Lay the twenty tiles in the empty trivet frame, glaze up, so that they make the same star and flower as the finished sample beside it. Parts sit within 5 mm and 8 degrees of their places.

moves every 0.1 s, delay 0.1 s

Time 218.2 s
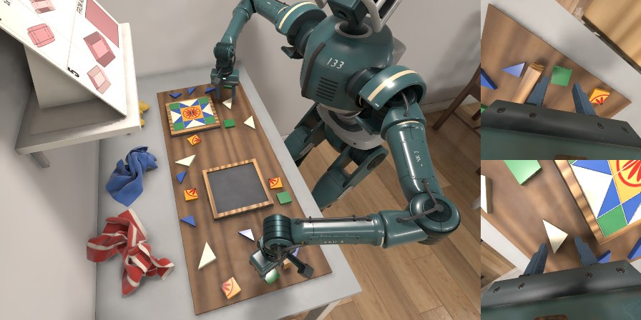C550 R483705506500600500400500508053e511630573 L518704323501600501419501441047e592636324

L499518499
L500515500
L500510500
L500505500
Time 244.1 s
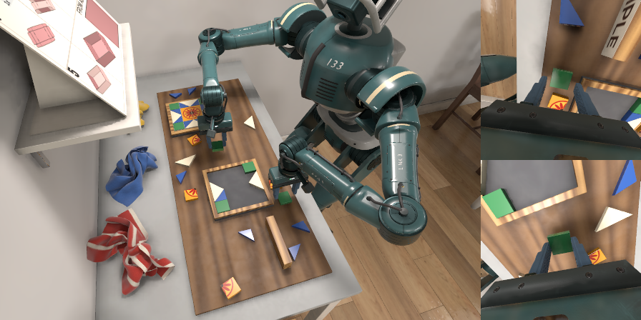C550 R478698425501600500402501479040e472641500 L534705385501600500404501472053e582642327

R496501451499495500500
R496504455500495500500
R497507465500496501500
R498509479499497501500
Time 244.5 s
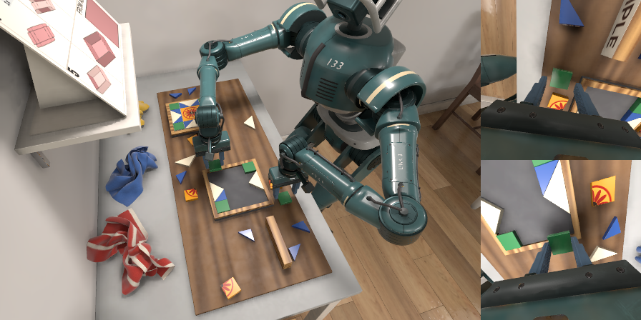C550 R477700405501600500404501473040e476641481 L534705384501600500404501472053e581642327

R498508491
hold
R499501500
hold
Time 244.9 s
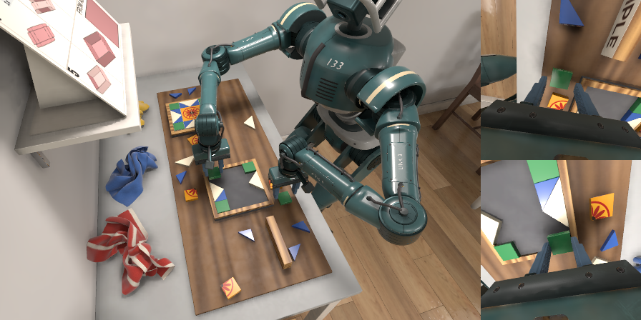C550 R476702403501600499404500471040e477642479 L534705385501600500404501472053e581642327

hold
R500500500
L500501500
R500502500501500500500 L500507501
R500505501 L500513501
R500508501501500500500 L500513501500499501500
R500510500 L500509500500499501480
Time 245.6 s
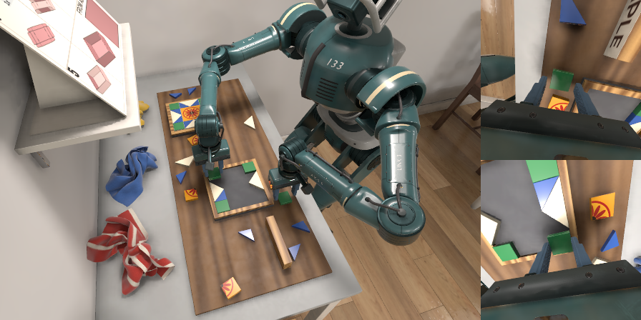C550 R476703403501600500404501471040e477643478 L534708385501600500404501472053e581644327

R499508500 L500504500
R498504501
R499502501 L500500500
R500502501
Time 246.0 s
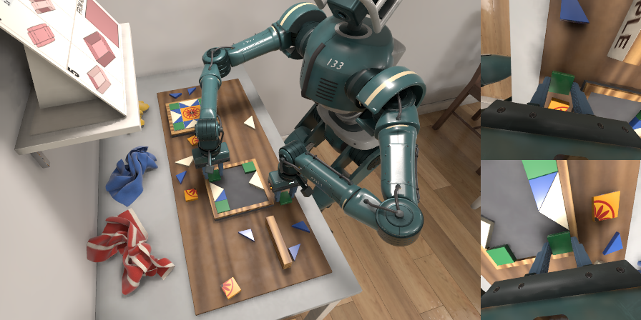C550 R476706403501600500404501471040e478644478 L534710385500600500404500471040e582644327

hold
L500500500500500500490
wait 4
R500501500500500500514
R500501500500500500505
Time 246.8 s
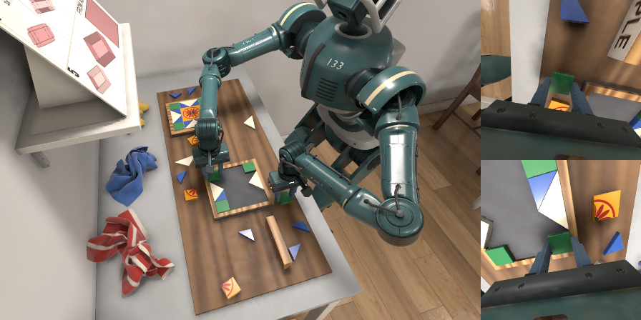C550 R476707403501600500404501471040e478645479 L534710385500600500404500471040e582644327

R500500500
hold
R500496500 L500497500
R500490500 L500490500
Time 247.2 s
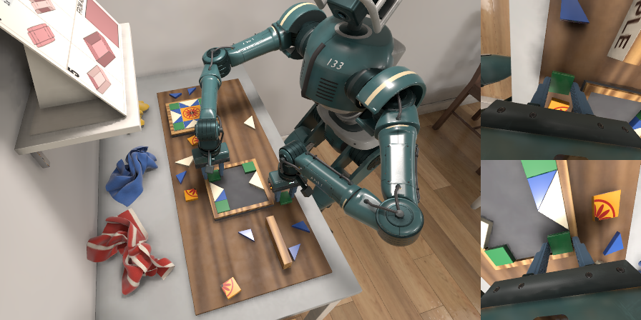C550 R476707403500600500404501471045e478644479 L534710385500600500404500471040e582644327

R491489500500504500496 L496482500
R474493501500510500500 L489476500
R461498502500517500500 L479479499500501499500
R456500502500522500500 L469487498
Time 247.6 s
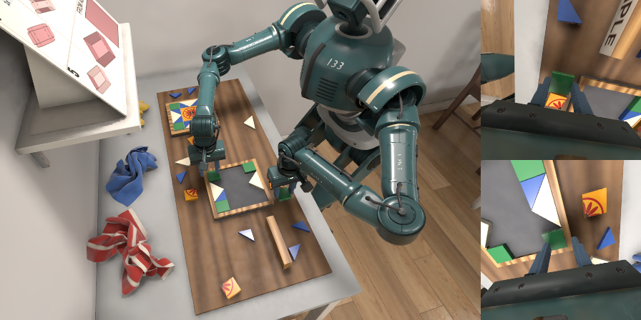C550 R468703404501600500402501482041e477642478 L531702385500600500404500472040e578641327

R457501502499523500500 L465495499e474496508
R460502501499521500500 L466501499
R468504501500517501500 L473504499
R479505500500511501500 L484507499500501501500
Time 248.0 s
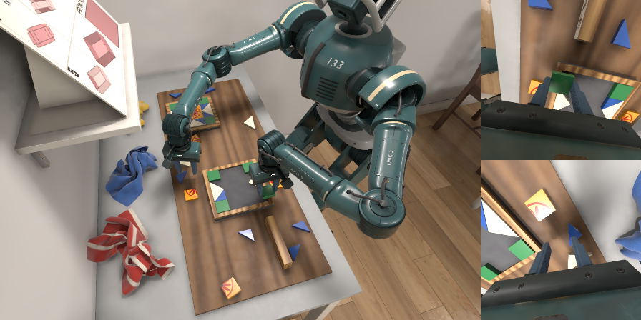C550 R450704404501600500401501515041e480641472 L516700384501600500404501472040e568640331

R489503500499506501500 L493506499
hold
hold
R500501500
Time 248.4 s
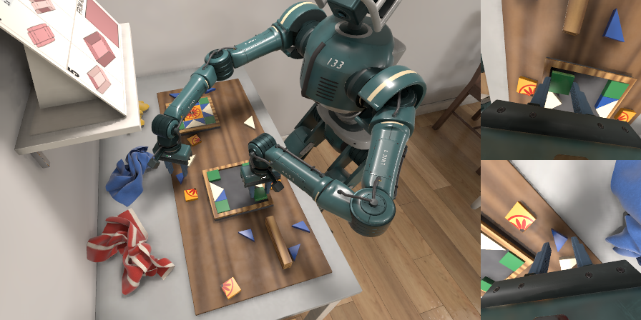C550 R446705404500600499403501523041e480642471 L513702384500600500404500473040e567641331

hold
hold
R501507501501500500500 L500501500
R501513501 L501504500500499500500
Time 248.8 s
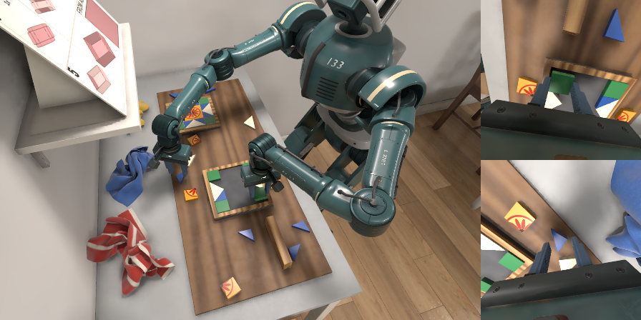C550 R446705404500600499403500523041e481642471 L513702384500600500404500473040e567641331

R500513501 L501508500
R499508500500500500480 L501509500
R500504500 L502507500
L503505499
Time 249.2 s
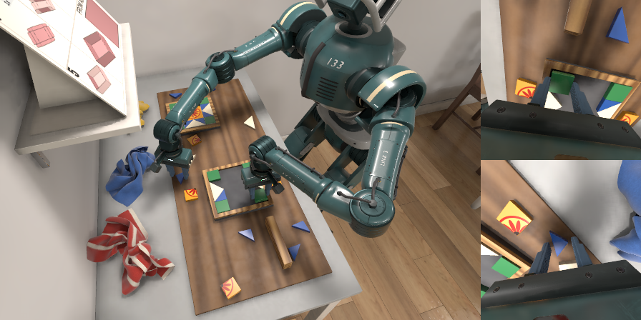C550 R446710404500600500403501523035e482644470 L514705384500600500404500472040e567643331

L502503499
hold
L500501500
hold
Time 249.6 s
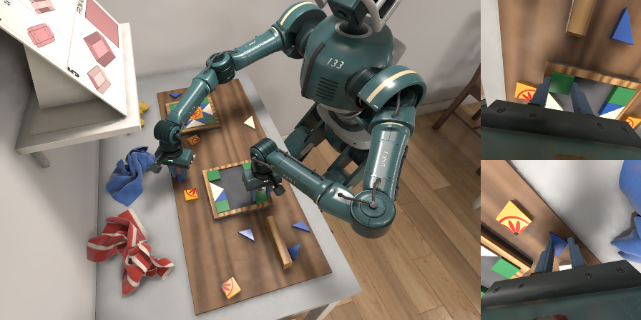C550 R446710404500600500403500523027e481644470 L514706384500600500404500472040e568643331

R500500500500500500490
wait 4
L500500500500500500514
L500500500500500500505
hold
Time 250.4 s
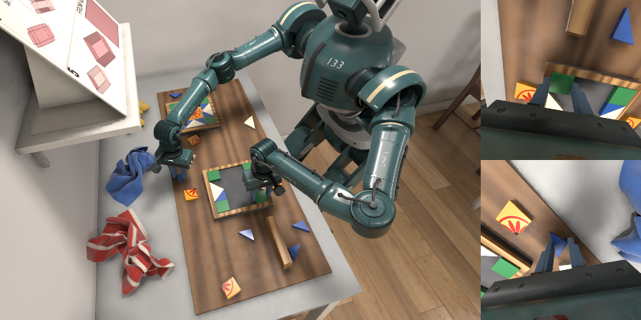C550 R446710405500600500403500523027e481644470 L515707384500600500404500472045e568643331

hold
R500497500 L500496500
R500490500 L499490500
R507485500500501500500 L503486493500500500488
R520483499500503500500 L510486480
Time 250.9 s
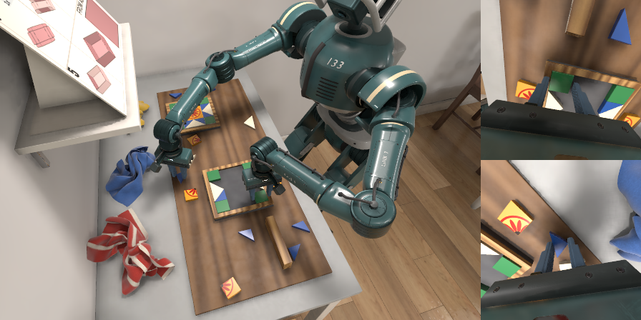C550 R446707405500600500403500523027e480642472 L514704383500600500404500472040e569642330

R533486498500504500500 L516489468
R542492498500505500500 L519492463
R546497499500506499500 L520495460
R546500499500506499500 L520496459
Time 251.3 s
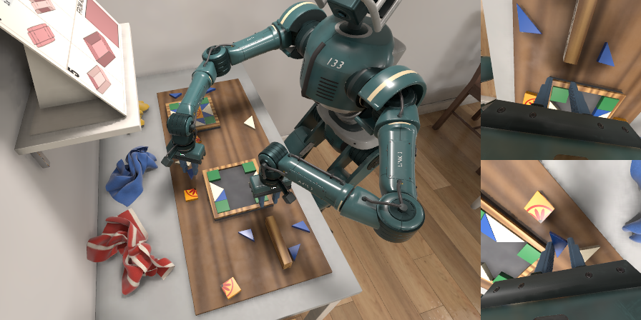C550 R462702404500600499404500529027e477642479 L522699369500600501404500472033e585638325

R546500498500506499500 L520496460
R547500498501506500500 L520497460
R547500498501506500500 L519497461499500499500
R547500498500506499500 L517497464
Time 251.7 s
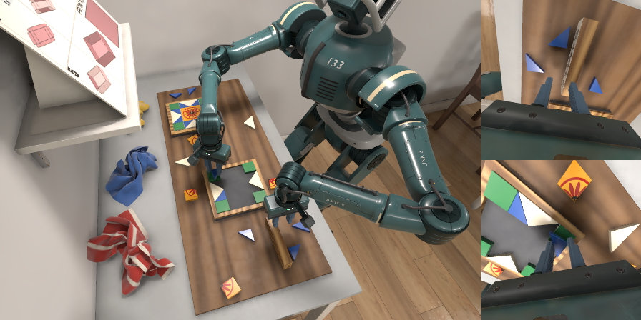C550 R482702404500600500408500538027e477644479 L530698351500600500404500472033e602634324

R544500499500506499500 L514497471
R541500499500505500500 L510498481
R533500498500504500500 L505499490
R522499499500503500500 L502500496
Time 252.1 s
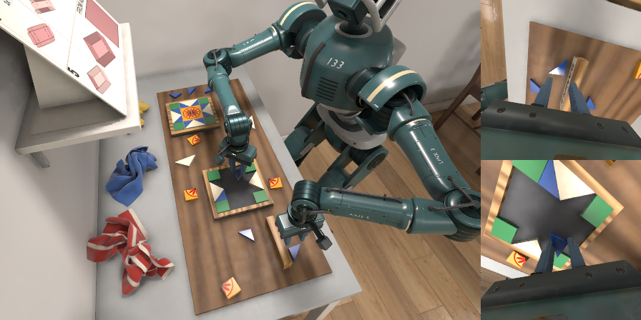C550 R501702404500600500411500546027e479646476 L536697340501600500404501473033e609633325

R511499500
R504500500
R501500500500500499500
hold
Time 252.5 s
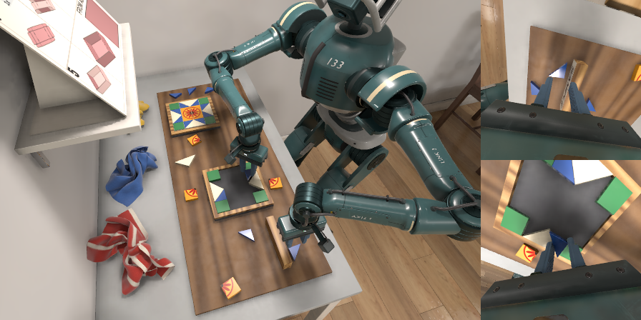C550 R506702404500600500412500547027e480646475 L536697340501600500404501472033e609633325

hold
R499502500
R499504500
R499506500
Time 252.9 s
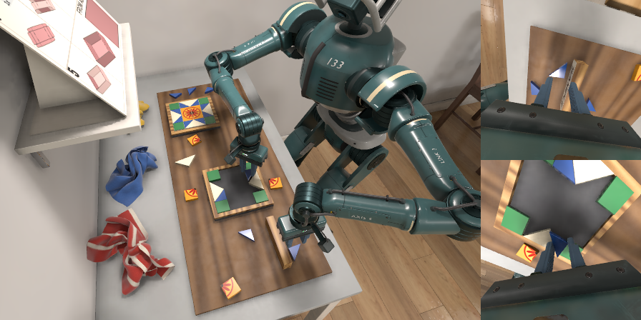C550 R506702404501600500412501547027e480646475 L536697340501600500404501472033e609633325

R500507500
R501506501
R502504502
R502502502
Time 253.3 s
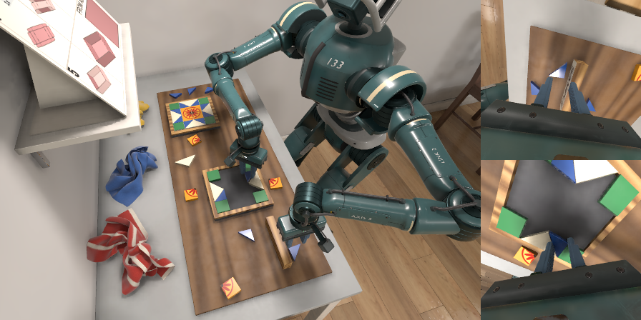C550 R506705404501600500412501547027e480648475 L536697340501600500404501472033e609633325

R501502501
hold
hold
hold
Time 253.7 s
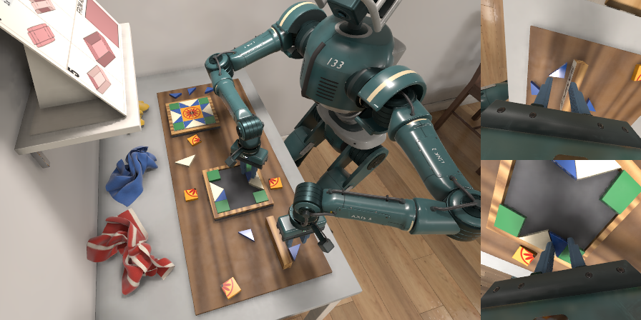C550 R506706404501600500412501547027e480648476 L536697340501600500404501472033e609633325

R500500500500500500514
R500500500500500500505
hold
hold
R500496500 L502502501500501500467
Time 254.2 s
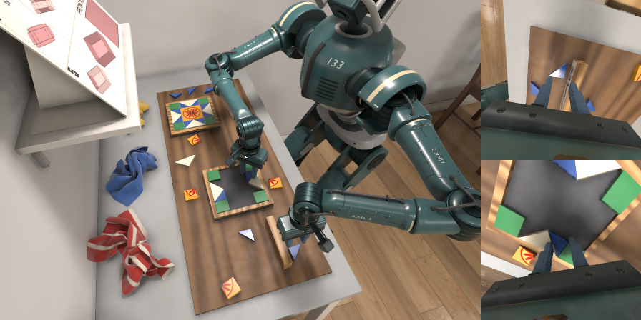C550 R506706404501600500412501547032e480648476 L536697340501600500404501472033e609633325

R499488500 L505506504
R489486503500503500521 L506508505
R472490509500507500500 L505506504
R457494513500511500500 L503504502
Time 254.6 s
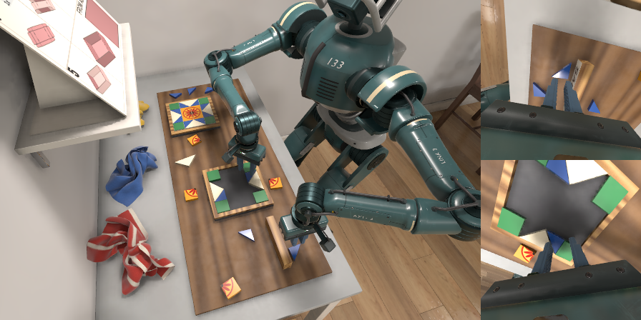C550 R500701406501600500414501552043e478645479 L538699342501600500404501473005e610633325

R450498515500514500500
R449500516500516500500
R448500517500516500500
R448500517500516500500
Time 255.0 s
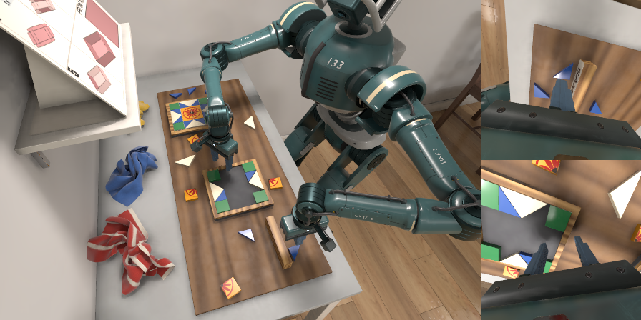C550 R478700413501600499429501570053e475644488 L539700342501600500404501473000e611633325

R448500516500516501500
R451502515500515501500
R455505514500514500500
R466509510500511500500
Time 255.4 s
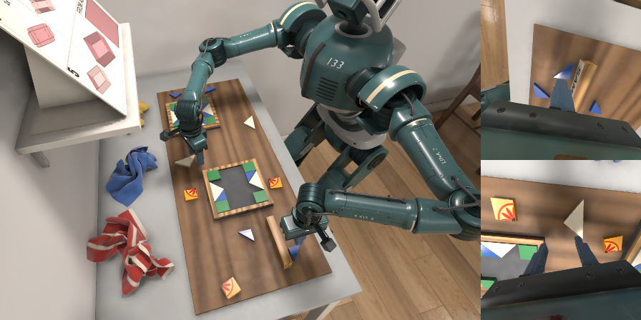C550 R458701418501600499445501583053e474643492 L539700342501600500404501473000e611633325

R481511506500508501500
R492509503500504501500
hold
hold
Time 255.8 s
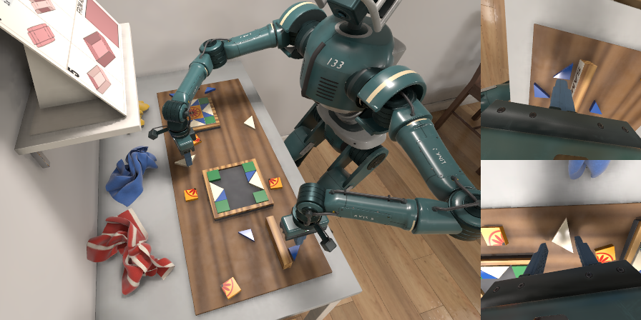C550 R450705420501600499453501588053e474644492 L538700342501600500404501473000e611633325

hold
L501507501504500498500
L501514501508500495500
L500519500509500494500
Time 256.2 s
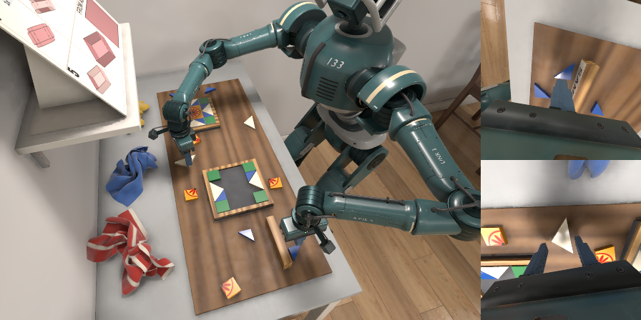C550 R450705420500600499453501588053e474644492 L539703342504600506404506473000e609634325

L500519500508501495500e488504499
L500513500505501497500e493501499
R500501500 L500505499
hold
